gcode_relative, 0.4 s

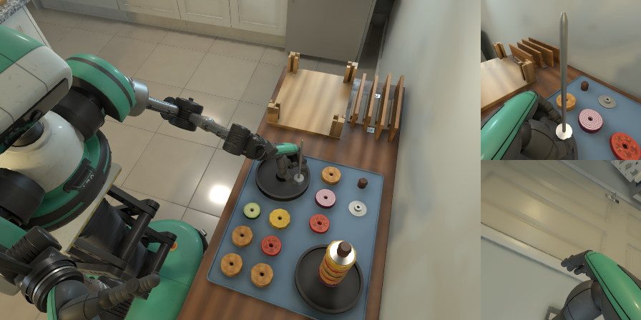R 505 -250 460, 93 32 17, 34 -93 -11, 96, tips 15 -12 123, 21 106 124, 4 106 125, -13 107 122, -28 104 102. L 585 246 72, 51 -26 -82, -46 -89 0, 11, tips 15 -28 124, 15 -64 125, 7 -45 63, -10 -42 56, -22 -41 51. Base. Camera 641 -253 855, -24 53 -82, 94 34 -6

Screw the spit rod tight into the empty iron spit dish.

T2 G91 G1 X-44.7 Y22.2 Z-3.3 A0.1 B-0.3 C5.8 S0.0
T2 M100 (little) -0.5 -1.3 -0.1
